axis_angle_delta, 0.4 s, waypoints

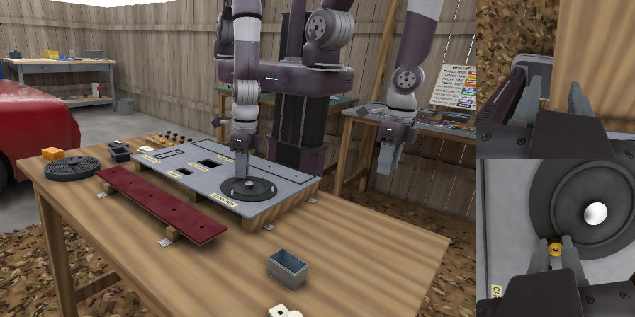R 307 112 73, 0 0 -100, 90 43 0, 18. L 103 432 133, 0 0 -100, 100 -6 0, 38. Base. Camera 913 643 413, -69 -63 -35, -68 73 5

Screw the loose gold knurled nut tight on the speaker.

right position: 0.0 0.0 0.0; rotation: 0.00 0.00 -1.00 49.2; gripper: 0.0
left position: 0.0 0.0 0.0; rotation: 0.85 -0.52 -0.01 0.1
base: 0.0 0.0 0.0
